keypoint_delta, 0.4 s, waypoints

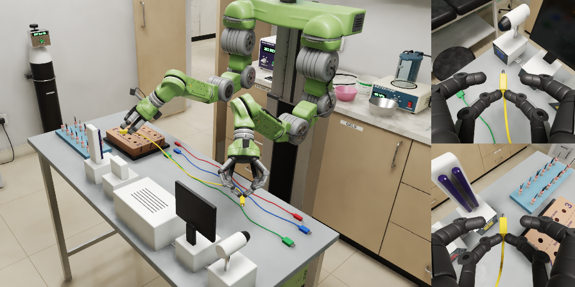R -309 633 1299, -72 70 1, 2 0 100, 44, tips 18 -30 131, 18 30 131, -18 9 144, -18 -9 144. L 93 633 903, -2 69 -72, -100 1 4, 44, tips 18 30 130, 18 -30 130, -18 -8 144, -18 9 144. Base. Camera 799, 1 47 88, 100 -3 0

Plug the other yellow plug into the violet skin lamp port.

R480522546543500432489500421t500500500i500500500m500480488r500520489 L472522527427500550420501490t500500500i500500500m500521488r500479488 B500500500
